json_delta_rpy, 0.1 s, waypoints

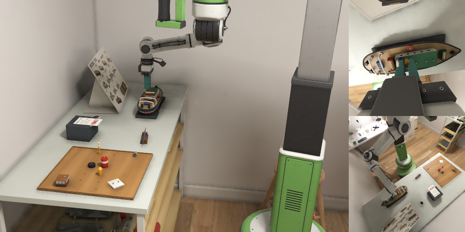R 753 -326 970, 0 0 -100, 23 -97 0, 13. Base. Camera -148 1606 1692, 33 -86 -39, -93 -37 2

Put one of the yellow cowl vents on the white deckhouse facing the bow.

{"arm": {"position": {"x": -0.4, "y": 1.2, "z": -6.4}, "rotation": {"roll": 0.1, "pitch": 0.0, "yaw": -1.0}, "grip": 0.12}, "base": {"forward": 0.0, "left": 0.1, "turn_left": 0.0}}
